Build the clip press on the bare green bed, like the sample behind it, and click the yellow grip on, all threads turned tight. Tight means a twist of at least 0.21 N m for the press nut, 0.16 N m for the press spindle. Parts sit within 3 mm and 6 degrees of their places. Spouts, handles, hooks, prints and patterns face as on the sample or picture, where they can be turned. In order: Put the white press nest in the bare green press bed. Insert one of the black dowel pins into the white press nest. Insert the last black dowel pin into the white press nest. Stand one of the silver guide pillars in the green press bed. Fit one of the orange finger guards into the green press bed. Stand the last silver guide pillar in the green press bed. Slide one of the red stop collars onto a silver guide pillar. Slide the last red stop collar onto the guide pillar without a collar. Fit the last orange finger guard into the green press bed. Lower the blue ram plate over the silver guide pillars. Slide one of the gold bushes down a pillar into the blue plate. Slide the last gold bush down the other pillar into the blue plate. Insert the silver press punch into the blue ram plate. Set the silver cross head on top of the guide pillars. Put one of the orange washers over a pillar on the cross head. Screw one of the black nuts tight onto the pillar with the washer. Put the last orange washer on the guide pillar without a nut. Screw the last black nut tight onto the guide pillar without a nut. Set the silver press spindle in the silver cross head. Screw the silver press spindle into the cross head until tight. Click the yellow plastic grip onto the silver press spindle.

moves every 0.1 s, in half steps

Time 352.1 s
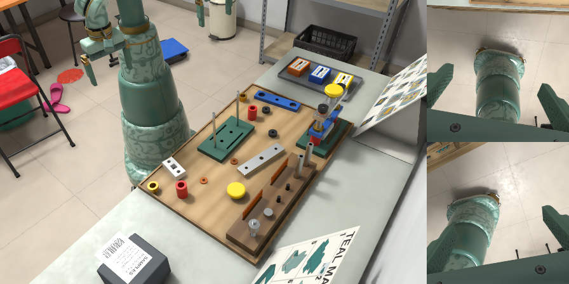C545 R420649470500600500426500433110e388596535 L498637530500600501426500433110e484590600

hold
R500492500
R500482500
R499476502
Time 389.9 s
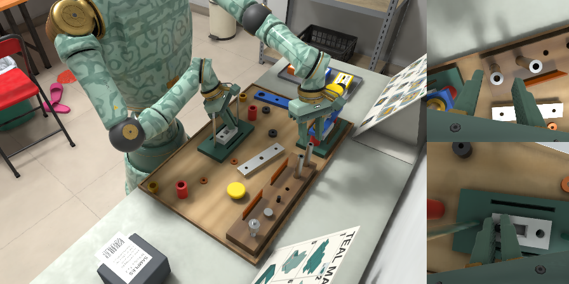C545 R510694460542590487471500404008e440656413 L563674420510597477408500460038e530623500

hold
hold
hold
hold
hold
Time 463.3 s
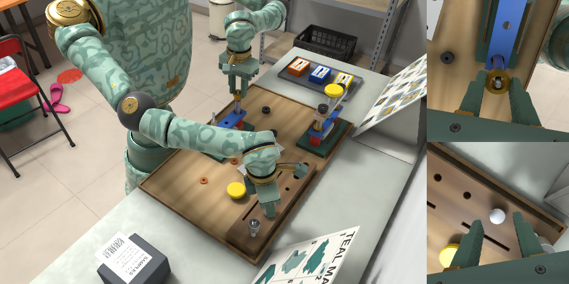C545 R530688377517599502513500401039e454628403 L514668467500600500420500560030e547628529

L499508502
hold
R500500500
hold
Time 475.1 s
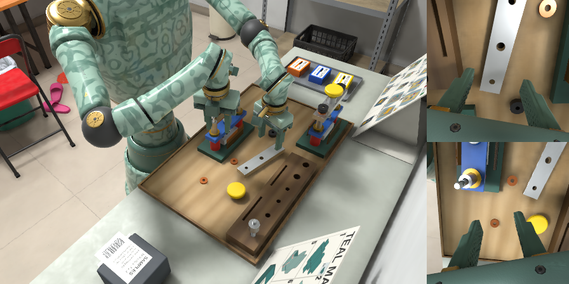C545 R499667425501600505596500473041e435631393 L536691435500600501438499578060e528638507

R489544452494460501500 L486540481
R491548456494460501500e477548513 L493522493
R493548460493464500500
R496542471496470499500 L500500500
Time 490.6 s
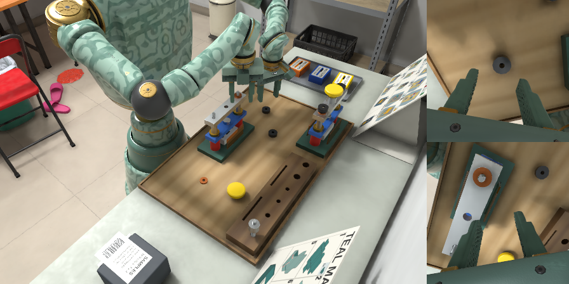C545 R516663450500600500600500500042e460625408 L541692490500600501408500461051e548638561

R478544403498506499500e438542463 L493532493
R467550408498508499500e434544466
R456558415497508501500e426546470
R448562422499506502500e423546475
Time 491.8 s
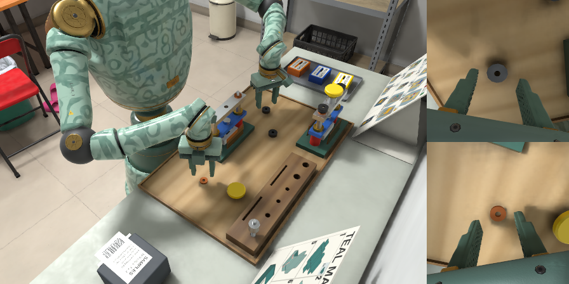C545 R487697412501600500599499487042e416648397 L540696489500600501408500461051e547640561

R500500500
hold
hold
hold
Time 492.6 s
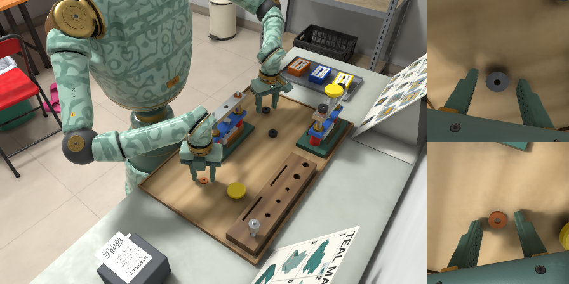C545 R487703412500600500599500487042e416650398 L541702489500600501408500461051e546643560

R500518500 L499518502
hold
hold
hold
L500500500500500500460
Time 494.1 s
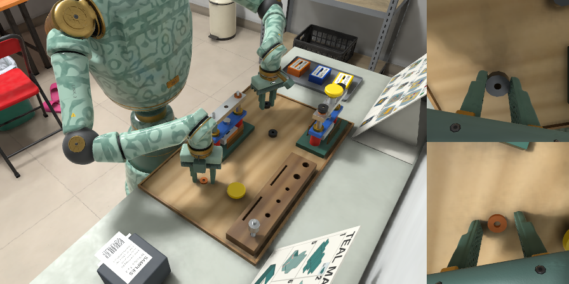C545 R487704412500600500599500487042e416651399 L541698489500600500410500455029e547640560

L489442491500464500500
L484440487500462500500e515470481
L481442485500462500500e516470477
L478444483500462500500e516466472
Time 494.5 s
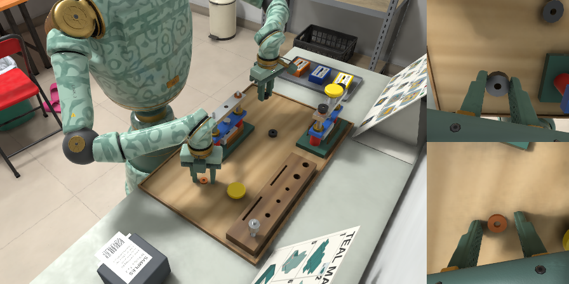C545 R487704412500600500599500487042e416651399 L538685486500600500428500431028e550634557

L476444479500460500500e516460469
L472446477500460500500
L471448476500460500500
L469452474501460503500
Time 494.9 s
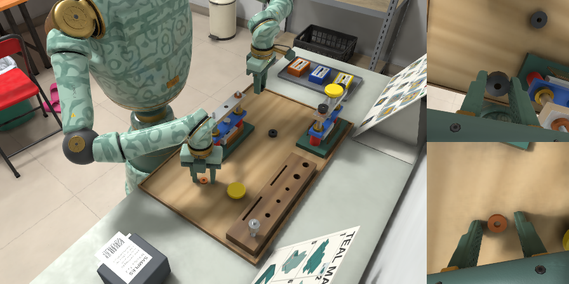C545 R487704412500600500599500487042e416651399 L532673481501600500451501413028e553625550

L468454472501462503500
L467454471500462500500
L465456469500460500500
L463460468500460500500e497462455
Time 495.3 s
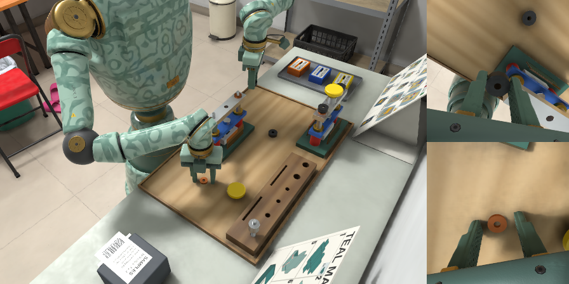C545 R487704412500600500599500487042e416651399 L525664475500600501478501403028e554615540

L462464467500462500500
L464474471500468500500
L471486476500474500500
L481496485499482502500
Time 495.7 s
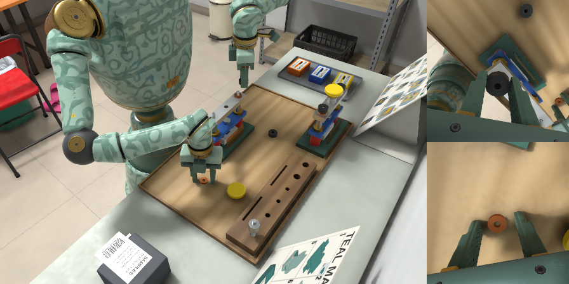C545 R487704412500600500599500487042e416651399 L518658468500600501502501400028e553608531

L492500494e499490494
L498500499
hold
hold
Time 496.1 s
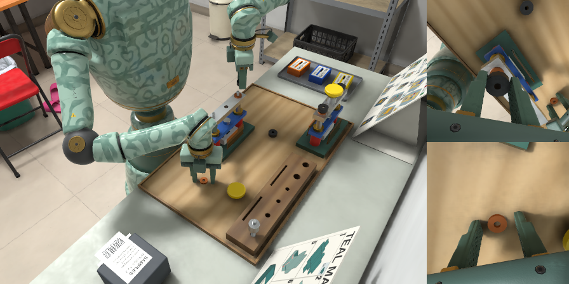C545 R487704412500600500599500487042e416651399 L517658467500600501506501400028e552607530

L493506500
L486514500
L487518498
L491518499
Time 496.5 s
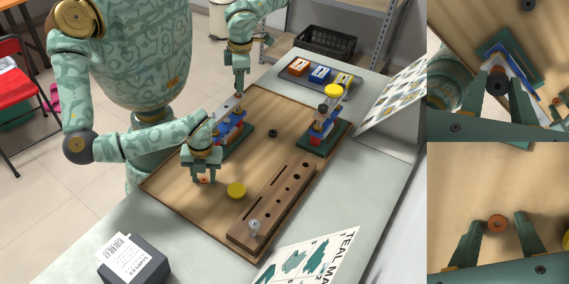C545 R487704412500600500599500487042e416651399 L515661467500600501505501400028e552608529

L494514501
L497508501498500499500
L500508500
L500510500
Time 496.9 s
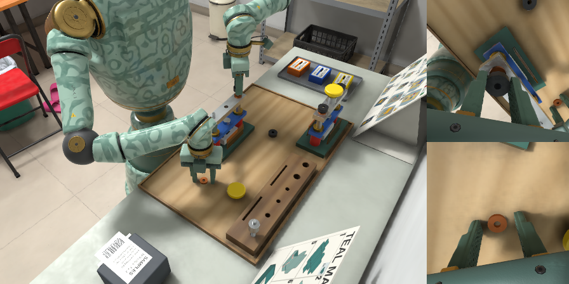C545 R487704412500600500599500487042e416651399 L515664467500600500505500400028e552610529

L499512502
L499512502
L499508502
hold
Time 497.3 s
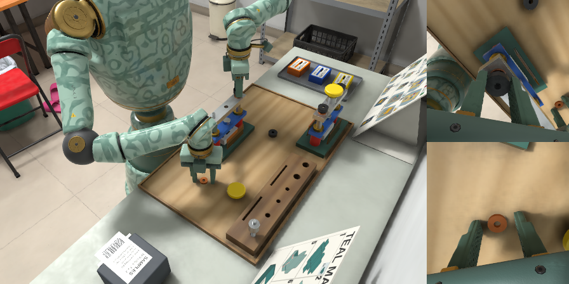C545 R487704412500600500599500487042e416651399 L515666467500600500505500400028e552612529

hold
L500500500500544500500e497520501
L500500500500588500500
L500500500500606500500e493536500
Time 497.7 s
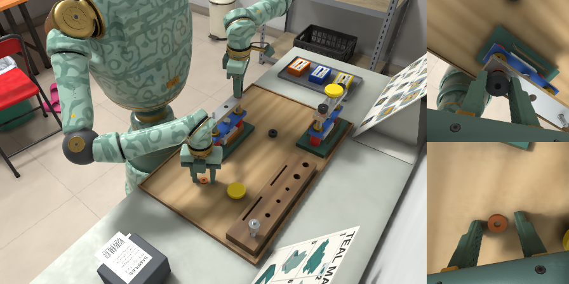C545 R487704412500600500599500487042e416651399 L515666467500600500465500406028e551615529

L500500500500608500500
L498498499500608500500e491536499
L498498499500608500500
L497498501500608500500e489536498
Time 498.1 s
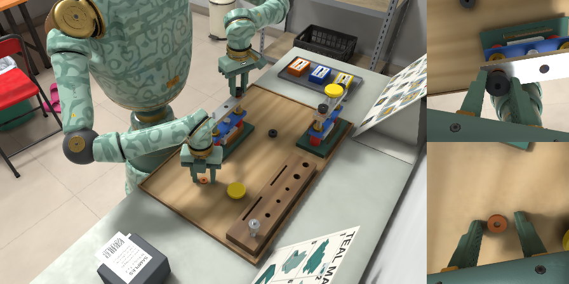C545 R487704412500600500599500487042e416651399 L515666467500600500409500459028e549622529

L497498501500608500500
L498498499500608500500e488536497
L498498499500608500500
L498498499500608500500
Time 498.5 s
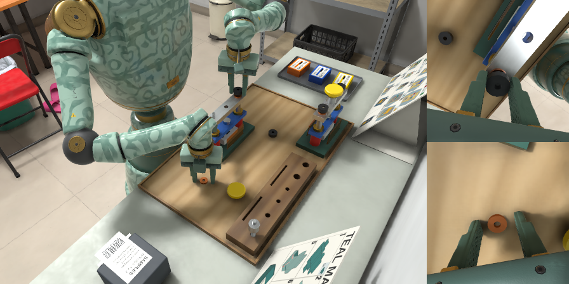C545 R487704412500600500599500487042e416652399 L514666467500600500407500536028e547629528

L500498500500608500500e493514500
L500498500500608500500e497506501
L500498500500608500500e500500500
L500498500500608500500e501498498
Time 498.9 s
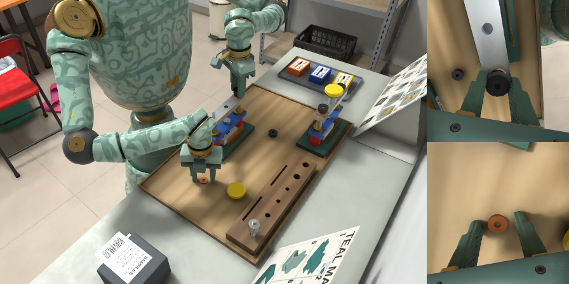C545 R487704412500600500599500487042e416651399 L514666467500600500460500592028e546632528

L500498500500608500500e500500500
L500498500500608500500e500500500
L501498498500608500500e501498498
L501498498500608500500e501498498
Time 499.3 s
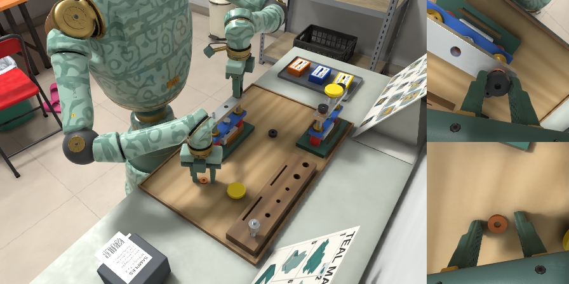C545 R487704412500600500599500487042e416652399 L514666467500600500538500593028e546632528

L499498497500608500500e501494498
L499498497500608500500e500496500
L499498497500608500500e500498500
L499498497500608500500e501498498
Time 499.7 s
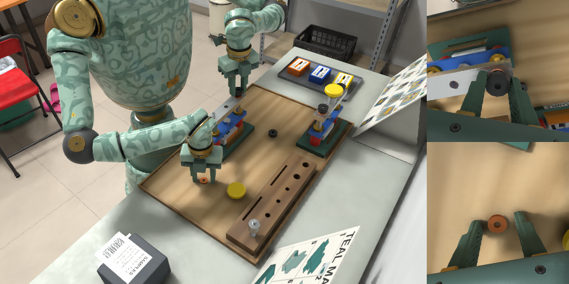C545 R487704412500600500599500487042e416651399 L514666467500600500593500538028e546631529

L499498497500608500500e501498498
L499498497500608500500e498502499
L499498497498608499500e498502499
L499498497498608499500e500500500
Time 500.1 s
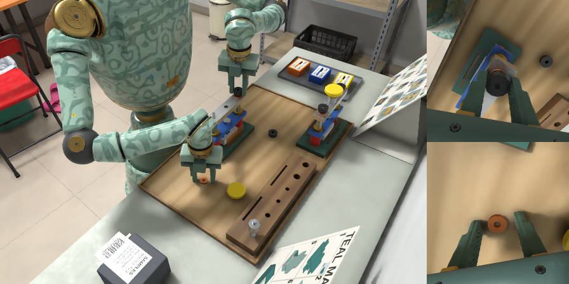C545 R487704412500600500599500487042e416651399 L514666467500600500592500461028e546632529

L498498496500608500500
L498498496500608500500
L498498496498608499500
L498498496497610501500
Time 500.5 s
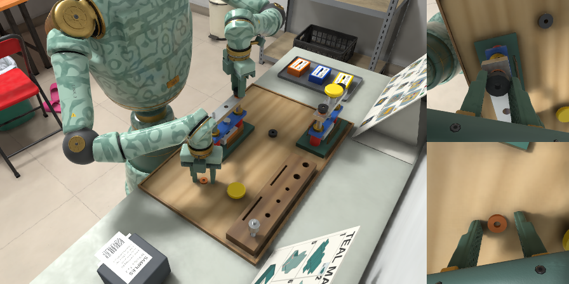C545 R487704412500600500599500487042e416651399 L515666467500600501536501407028e544635528

L498498496499602502500e477536494
L498498496498564499500
L498498496498524499500
hold
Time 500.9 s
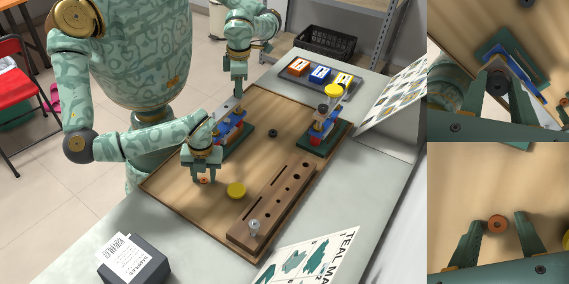C545 R487704412500600500599500487042e416651399 L515666467500600501498501400028e541639527

hold
L498498499499454502516
L498500499499408502500
L498500499500388500500e518474505
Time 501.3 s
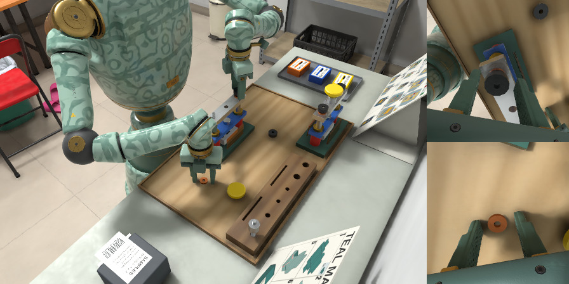C545 R487704412500600500599500487042e416651399 L514666467500600501540501408044e543637528

L499500502498388499500e523460506
L501500503498388499500
L501498503500388500500
L499498502499390502500
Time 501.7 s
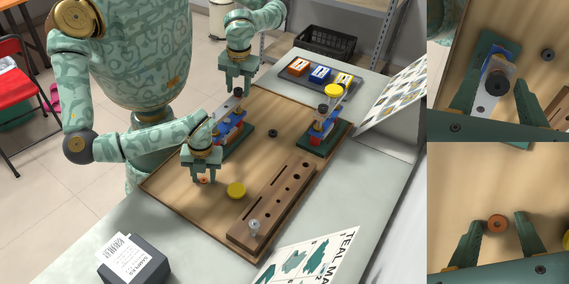C545 R487704412500600500599500487042e416651399 L515666467500600501594500467044e548628529

L500498500499390502500
L499500502500390500500e511468502
L499498502500388500500
L499498502500388500500
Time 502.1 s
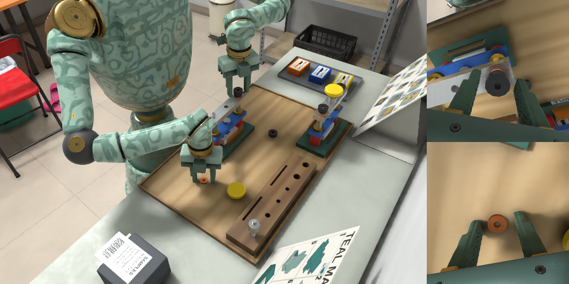C545 R487704412500600500599500487042e416651399 L515666467500600500589500546044e550620529

L500498500500390500500e507468500
L498498499500390500500
L498498499500390500500
L499498502500388500500
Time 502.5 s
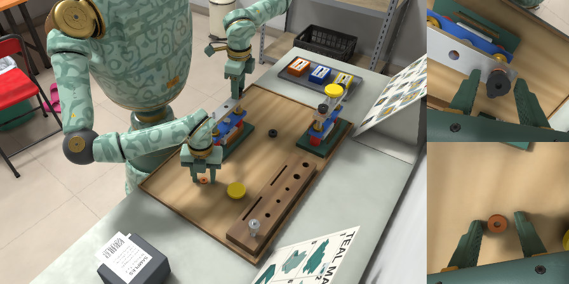C545 R487704412500600500599500487042e416651399 L514666467500600500527500596044e551613529

L499500502500388500500
L499498502500388500500e501470496
L498498499500388500500
L497498501500390500500
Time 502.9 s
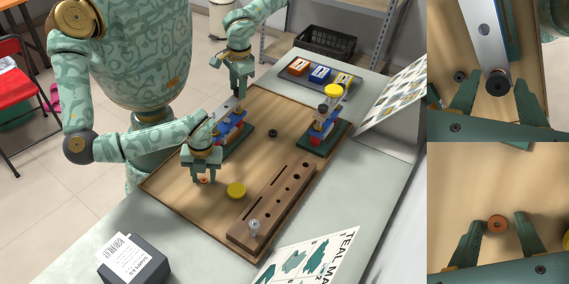C545 R487704412500600500599500487042e416652399 L514666467500600500448500585044e552605528

L499498502500390500500
L499500502500390500500
L500500500500388500500
L500498500500388500500e494468494
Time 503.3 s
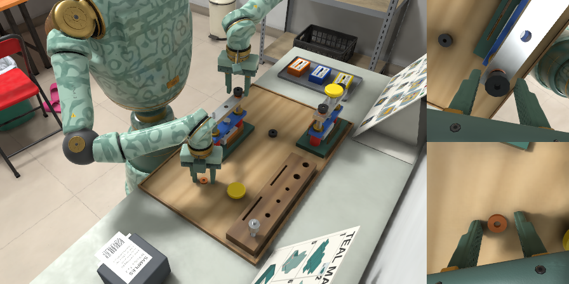C545 R487704412500600500599500487042e416652399 L514666467500600500402500520044e551597527

L499498502500388500500
L499498502500390500500
L499500502500390500500
L502500501500388500500
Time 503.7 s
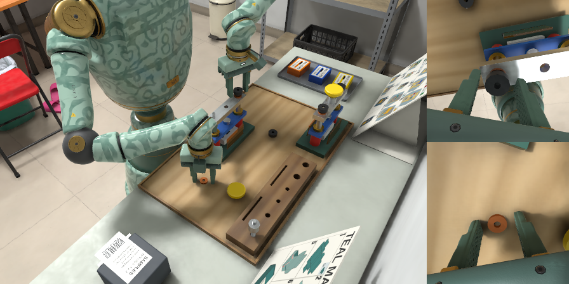C545 R487704412500600500599500487042e416651399 L514666467500600500418500443044e550590526

L502498501500388500500
L500498500500388500500e490468493
L499498502500388500500
L499498502500388500500
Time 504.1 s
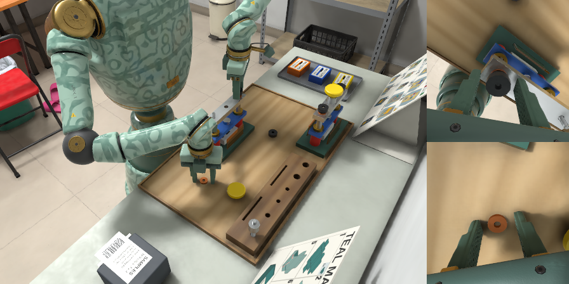C545 R487704412500600500599500487042e416651399 L515666467500600500486500401044e548583525

L499498502498390499500
L499500502500396500500
L496500502502404501500e450424471
L500500500501432498500e432406465
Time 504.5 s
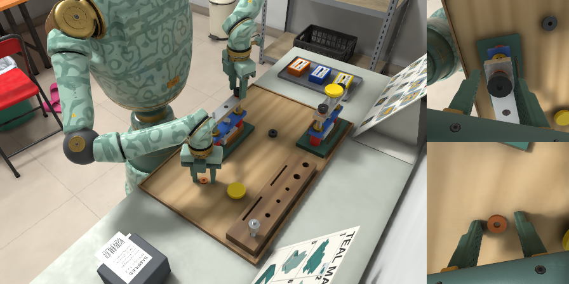C545 R487704412500600500599500487042e416652399 L515666467499600501556501417044e541572521

L503496499499468497500
hold
hold
hold
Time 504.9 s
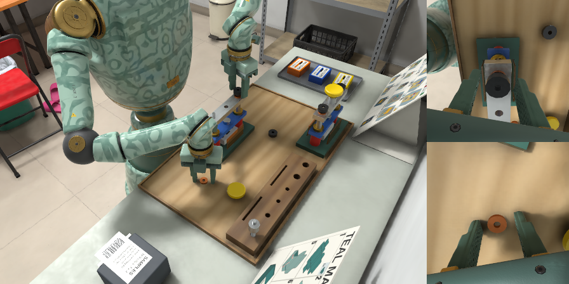C545 R487704412500600500599500487042e416651399 L515666467500600500562500422044e536565519

hold
L498498499500546500460
L498498499500592500460
L500500500499610502460
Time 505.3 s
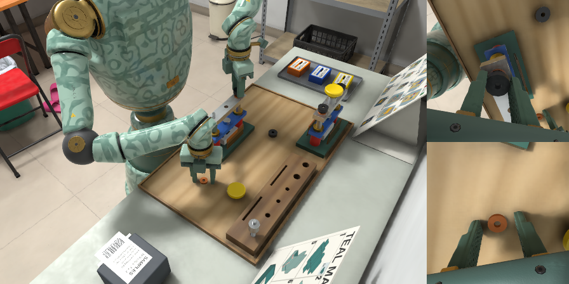C545 R487704412500600500599500487042e416651399 L515666467500600500524500403028e539568520

L499500502499612502490
L497500501500612500490
L497500501500612500490
L497500501501612503500
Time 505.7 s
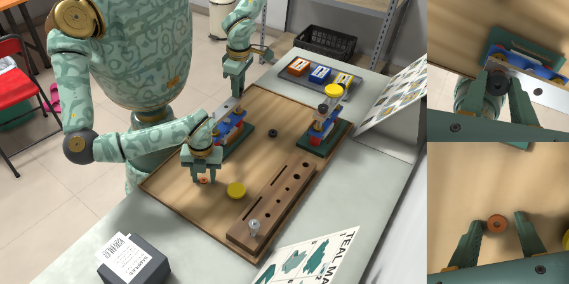C545 R487704412500600500599500487042e416651399 L515666467500600500455500411028e545576523

L497500501502612501500
L497500501499610502500
L497500501501612503500
L497500501502612501500
